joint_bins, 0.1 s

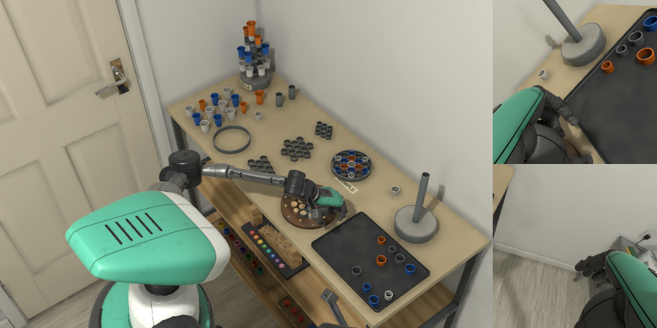R joints 77 68 -42 129 70 -95 52, 455 -229 262, 0 0 -100, 100 0 0, 96, tips 15 -12 123, 21 106 124, 4 106 125, -13 107 122, -28 104 102. L joints 44 66 -40 112 45 -67 46, 544 304 65, 3 -1 -100, -99 -10 -2, 26, tips 15 -18 125, 15 -75 126, 7 -44 74, -10 -41 64, -21 -39 59. Torso joints 220. Base. Camera 154 -680 1395, 11 69 -71, 97 -23 -8

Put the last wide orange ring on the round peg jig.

128 128 128 128 128 128 128 255 128 128 128 128 128 128 128 128 128 128 128 128 128 128 128 137 111 123 118 120 120 127 69 128 128 128 128 128 128 128 128 128 128 128 128 128 128 128 128 128 128 128
